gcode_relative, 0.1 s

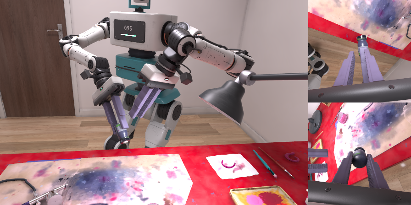R 489 284 102, 26 69 -67, 15 -72 -68, 32. L 463 334 163, 23 -41 -88, 95 -8 29, 24. Camera 931 732 454, -75 -54 -38, -60 80 5

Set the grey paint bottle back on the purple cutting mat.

T1 G91 G1 X-0.1 Y0.0 Z0.0 A0.0 B0.0 C0.0 S23.2
T2 G91 G1 X3.2 Y-4.5 Z-4.6
